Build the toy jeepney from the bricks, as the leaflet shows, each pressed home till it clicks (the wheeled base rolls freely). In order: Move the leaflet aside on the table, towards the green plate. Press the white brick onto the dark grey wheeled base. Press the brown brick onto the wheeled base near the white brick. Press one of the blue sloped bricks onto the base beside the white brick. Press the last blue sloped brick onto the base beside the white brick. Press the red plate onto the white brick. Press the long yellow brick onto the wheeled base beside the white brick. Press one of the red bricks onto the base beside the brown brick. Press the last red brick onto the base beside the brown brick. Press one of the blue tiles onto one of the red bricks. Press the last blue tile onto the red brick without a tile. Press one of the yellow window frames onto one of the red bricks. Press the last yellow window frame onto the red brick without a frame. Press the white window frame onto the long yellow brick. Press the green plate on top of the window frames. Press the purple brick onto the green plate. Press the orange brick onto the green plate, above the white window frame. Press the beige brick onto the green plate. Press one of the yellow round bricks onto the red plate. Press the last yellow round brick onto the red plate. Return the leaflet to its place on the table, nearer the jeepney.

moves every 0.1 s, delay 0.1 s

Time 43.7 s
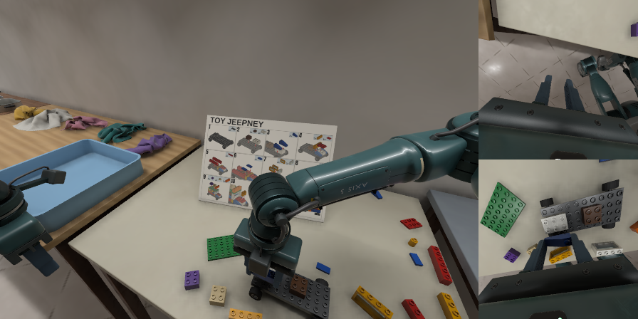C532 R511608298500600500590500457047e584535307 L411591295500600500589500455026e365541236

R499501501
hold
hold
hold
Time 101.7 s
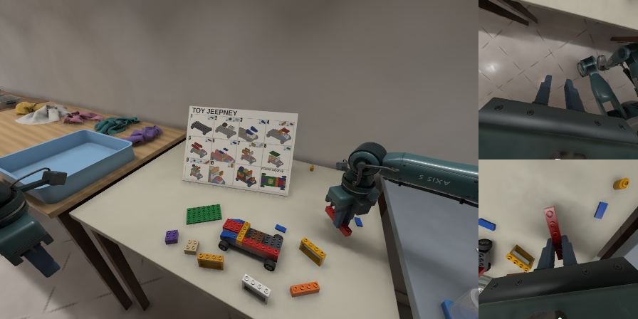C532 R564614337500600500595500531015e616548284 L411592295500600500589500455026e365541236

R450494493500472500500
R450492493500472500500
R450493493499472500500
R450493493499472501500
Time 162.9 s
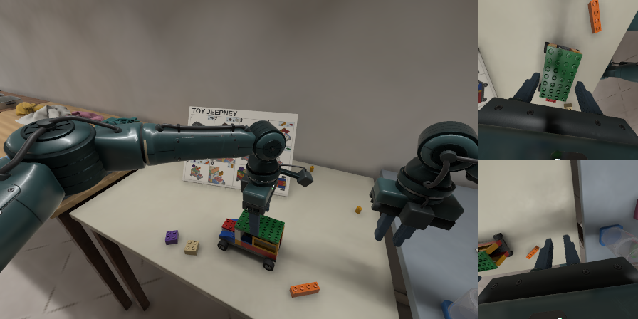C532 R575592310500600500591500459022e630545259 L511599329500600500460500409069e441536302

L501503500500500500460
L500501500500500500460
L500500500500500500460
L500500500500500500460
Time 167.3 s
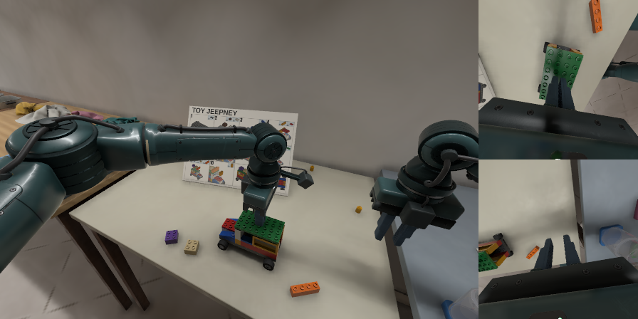C532 R575591310500600500591500459022e630545259 L511599329500600500460500409012e441536302

L500500500500500500540
L500500500500500500540
L500500500500500500540
L500500500500500500539
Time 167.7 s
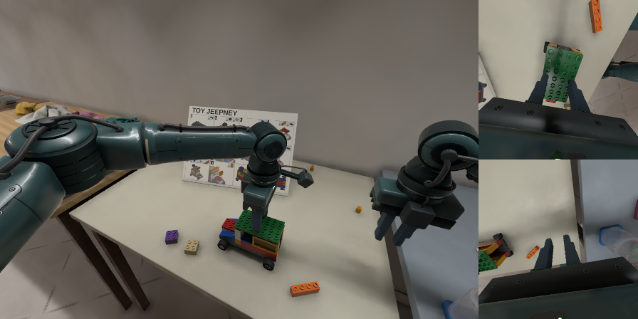C532 R575591310500600500591500459022e630545259 L511599329500600500460500409048e441536302

hold
hold
hold
hold
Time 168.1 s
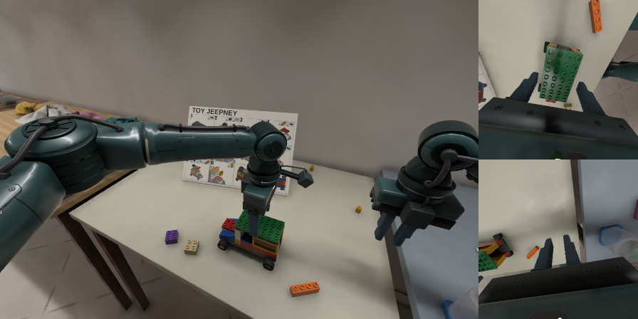C532 R575591310500600500591500459022e630545259 L511599329500600500460500409078e441536302

hold
L500501500
L500505500
L500510500
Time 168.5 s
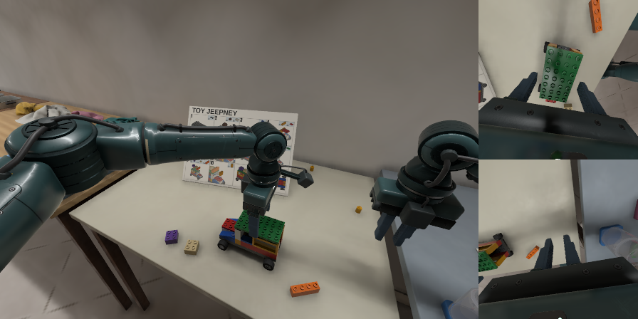C532 R575591310500600500591500459022e630545259 L511600329500600500460500409078e441536302

L500509500
L500506500
hold
hold
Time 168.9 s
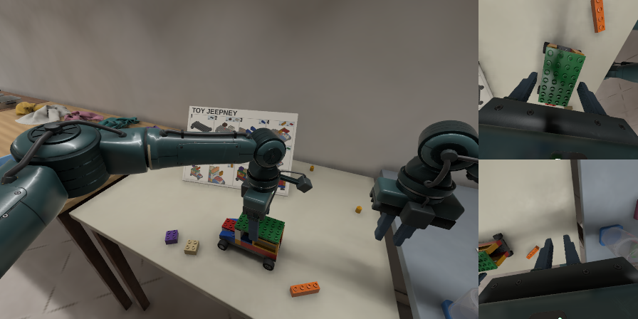C532 R575591310500600500591500459022e630545259 L511602329500600500460500409078e442538302

L500500500500500500460
L500500500500500500460
L500500500500500500460
L500500500500500500460
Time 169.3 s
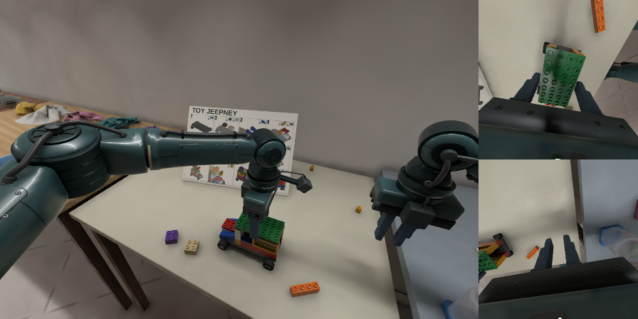C532 R575591310500600500591500459022e630545259 L511602329500600500460500409063e442538302

L500500500500500500490
L500500500500500500490
L500500500500500500490
hold
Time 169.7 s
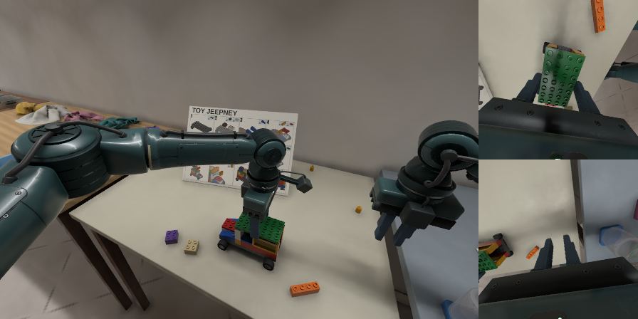C532 R575591310500600500591500459022e630545259 L511602329500600500460500409063e442538302

hold
hold
hold
L500499500
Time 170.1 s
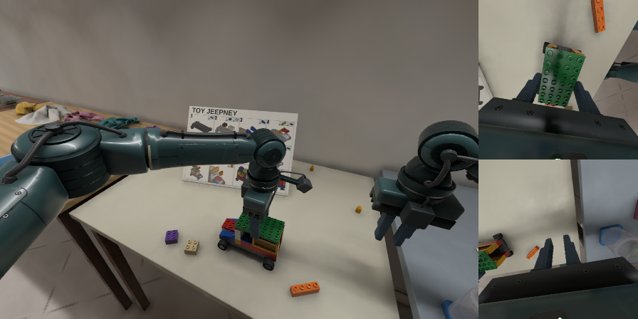C532 R575591310500600500591500459022e630545259 L511602329500600500460500409063e442538302

L500498500
hold
L501499500
L501500499
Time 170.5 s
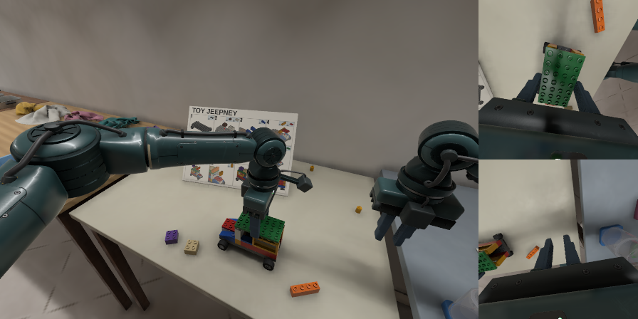C532 R575591310500600500591500459022e630545259 L511602329500600500460500409063e442537302

hold
hold
hold
L500501501
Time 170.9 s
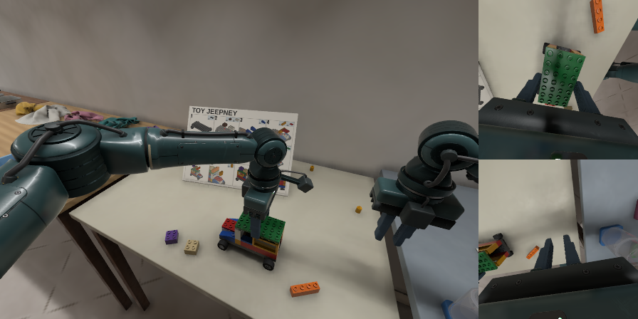C532 R575592310500600500591500459022e630545259 L511602328500600500460500409063e442537302

hold
L500502500
L500505500
L500513500
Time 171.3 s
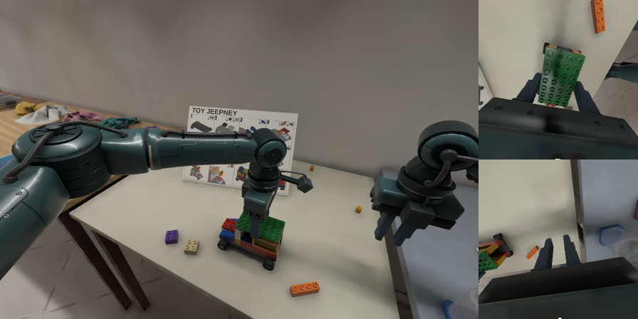C532 R575591310500600500591500459022e630545259 L511602329500600500460500409063e442538303

L500522500
L500522500
hold
L498510501
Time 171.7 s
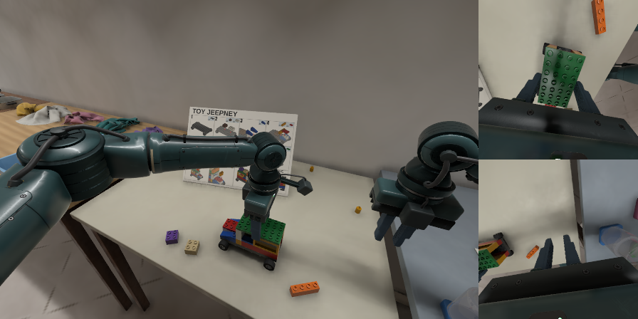C532 R575592310500600500591500459022e630545260 L512604329501600500460500409063e442539303

L498501501
L499499500e499495499
hold
hold
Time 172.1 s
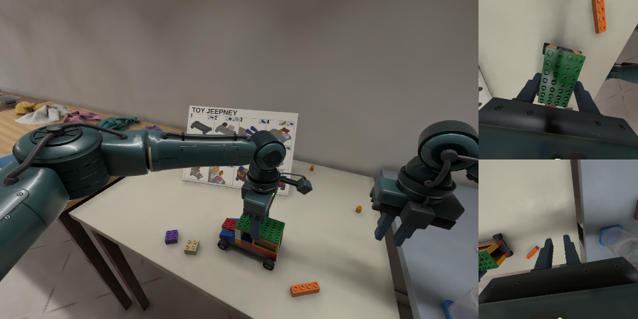C532 R575591310500600500591500459022e630545259 L511603329500600500460500409063e442538302

L500499500
hold
hold
L500499500500500500510
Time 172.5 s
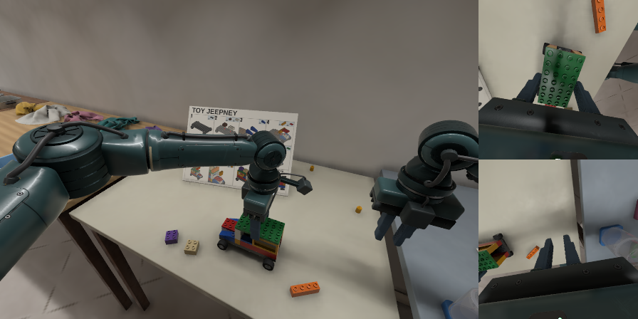C532 R575591310500600500591500459022e630545259 L511603328500600500460500409063e442538302

L500499500500500500506
hold
hold
hold
